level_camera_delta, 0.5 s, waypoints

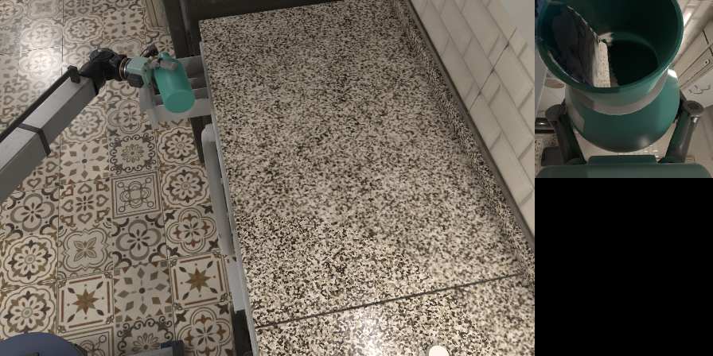R -250 998 901, 94 -7 -32, -4 -99 11, 79. Base. Camera 1902, 0 86 51, 100 0 0

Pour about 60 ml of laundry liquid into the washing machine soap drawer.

R500499500500500500494 B500500500
